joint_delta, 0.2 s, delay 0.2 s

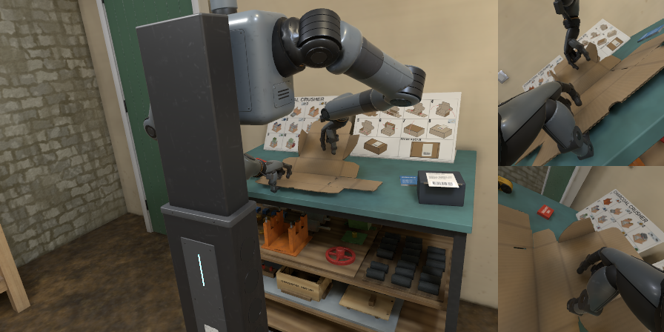R joints 49 43 -69 91 50 -40 20, 614 -49 100, 1 0 -100, 72 70 1, 34, tips 17 11 124, 27 80 125, 6 44 75, -13 40 66. L joints 16 47 -88 104 -54 -64 113, 391 62 18, 44 -7 -89, -88 14 -45, 29, tips 17 -15 108, 27 -78 109, 6 -44 75, -13 -40 67. Torso joints 760. Base. Camera -665 -506 482, 79 53 -30, 53 -84 -10

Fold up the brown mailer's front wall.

R492565459594600535332501t500500500i500500500m500500500r500500500 L500500500499498500502499t500499499i500500500m500500500r500500500 B500500500
